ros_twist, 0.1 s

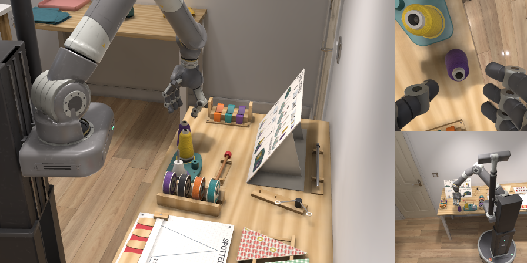R 363 458 166, -8 5 -100, -85 52 10, 59, tips 0 -42 176, 30 40 178, 0 40 178, -30 41 178. Base. Camera 416 -1146 1010, 0 86 -51, 100 1 1

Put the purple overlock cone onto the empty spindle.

twist: {linear: {x: 0.001, y: 0.001, z: -0.051}, angular: {x: 0.00, y: 0.00, z: 0.00}}
gripper: {position: 0.060}
thumb: {thumb_x: 0.000, thumb_y: 0.000, thumb_z: 0.000}
index: {index_x: 0.000, index_y: 0.000, index_z: 0.000}
middle: {middle_x: 0.000, middle_y: 0.000, middle_z: 0.000}
ring: {ring_x: 0.000, ring_y: 0.000, ring_z: 0.000}
cmd_vel: {linear: {x: 0.000, y: 0.000}, angular: {z: 0.00}}
